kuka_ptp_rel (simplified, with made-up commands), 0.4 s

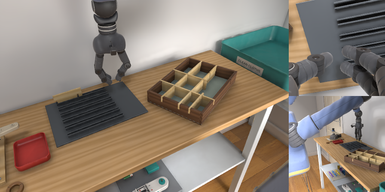R joints 118 12 -113 95 -70 25 97, 765 65 976, 1 2 -100, 25 97 2, 13, tips 0 -18 176, 15 18 178, -15 17 178. Torso joints 584. Base. Camera 76 289 1425, 71 -36 -61, -48 -88 -4

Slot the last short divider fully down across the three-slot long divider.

PTP_REL {A1 -1.58, A2 -5.47, A3 0.04, A4 -8.49, A5 -0.26, A6 0.80, A7 24.04}
GRIP(14.1)
SET_torso({t1 1.0})
